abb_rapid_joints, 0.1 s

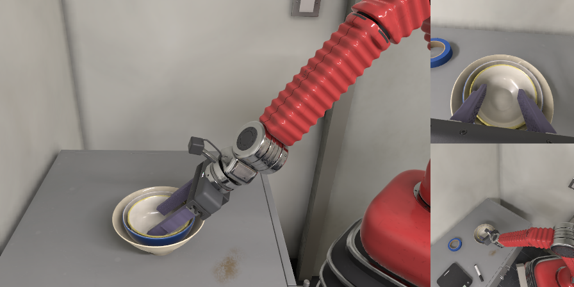R joints -60 30 109 -93 16 111, 438 568 68, 56 41 -72, 59 -81 0, 68. Camera -58 963 626, 57 -64 -51, -73 -68 3
MoveAbsJ [-59.9,30.2,109.2,-93.2,16.3,110.9], vmax, fine, tool0;
g_MoveTo 67.9;

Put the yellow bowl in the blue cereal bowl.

MoveAbsJ [-59.8,28.1,109.1,-86.0,16.4,103.4], vmax, fine, tool0;
g_MoveTo 73.8;
